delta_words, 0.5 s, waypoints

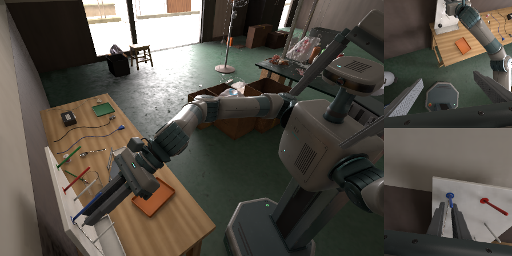R -222 456 236, -71 47 -53, -60 0 80, 18. L 258 212 319, -36 93 12, -40 -27 88, 128. Camera 1659, 2 62 78, 100 -3 0

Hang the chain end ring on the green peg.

R left 17 down 9 near 11 tipaway 0 L right 0 tipaway 0
